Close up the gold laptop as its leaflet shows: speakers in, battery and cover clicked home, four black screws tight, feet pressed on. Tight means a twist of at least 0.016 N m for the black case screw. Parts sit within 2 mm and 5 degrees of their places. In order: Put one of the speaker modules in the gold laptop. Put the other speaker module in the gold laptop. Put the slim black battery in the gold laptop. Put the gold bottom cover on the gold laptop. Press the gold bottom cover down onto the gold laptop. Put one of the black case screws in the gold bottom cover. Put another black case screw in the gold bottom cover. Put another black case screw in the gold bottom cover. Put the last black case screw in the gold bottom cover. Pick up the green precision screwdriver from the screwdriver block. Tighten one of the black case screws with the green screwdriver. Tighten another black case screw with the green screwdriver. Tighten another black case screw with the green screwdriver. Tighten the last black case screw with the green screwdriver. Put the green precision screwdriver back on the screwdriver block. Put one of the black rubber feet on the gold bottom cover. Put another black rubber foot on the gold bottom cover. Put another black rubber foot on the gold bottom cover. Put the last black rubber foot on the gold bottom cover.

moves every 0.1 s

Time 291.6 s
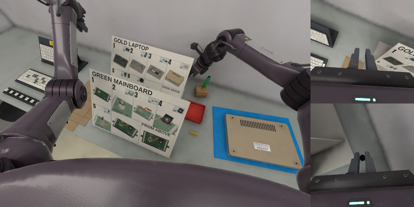C559 R546637384469591527565499576012e592561296 L416585403505590543599500490014e430582309

R516461486497498497500
R516460486497500498500
R517461486498500498500
R519464484498500498500
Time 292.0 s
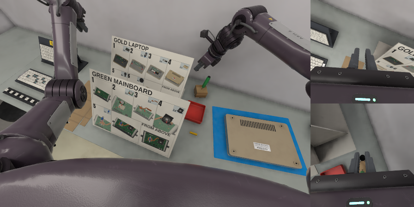C559 R553620379472593524564499576012e598553293 L416585403504590543599500490014e430582309

R526471479498500498500e517476487 Le503498502
R532479474e523476480
R534488471500503500500
R532496471500506501500
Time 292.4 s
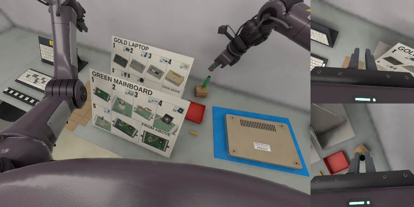C559 R567612368474593524567499574012e610545283 L416584403505590543599500490014e430582309

R527502474501511501500
R521504478501516500500
R518507478501518500500
R517508478502518500500
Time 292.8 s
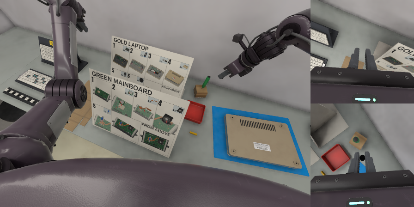C559 R577614358480593532583499556012e620547269 L416585403504590543599500490014e430582309

R518508478502517500500
R519508478501517501500
R518510478501518501500
R517510478502518500500
